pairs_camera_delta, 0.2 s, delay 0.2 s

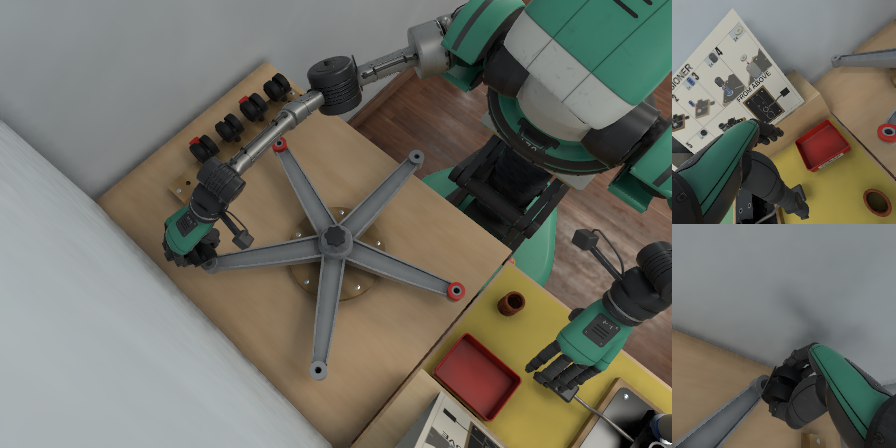R -270 55 963, 0 32 95, -85 51 -17, 41, tips 15 19 124, 20 75 125, 3 75 125, -13 75 122, -28 71 110. L 361 197 796, 2 38 93, 69 -68 26, 96, tips 15 12 123, 21 -106 124, 4 -106 125, -13 -107 122, -28 -104 102. Base. Camera 1038, -2 -38 -92

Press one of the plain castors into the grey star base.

R: position x=+1 y=+0 z=+0 rotation rx=+0.0 ry=+0.0 rz=+0.3 grip=-1 thumb thumb_x=+0 thumb_y=-1 thumb_z=+0 index index_x=+0 index_y=+1 index_z=+0 middle middle_x=+0 middle_y=+1 middle_z=+0 ring ring_x=+0 ring_y=+1 ring_z=+0 little little_x=+0 little_y=+1 little_z=+0 | L: position x=+1 y=+0 z=+1 | base forward=+0 left=+0 turn_left=+0.0
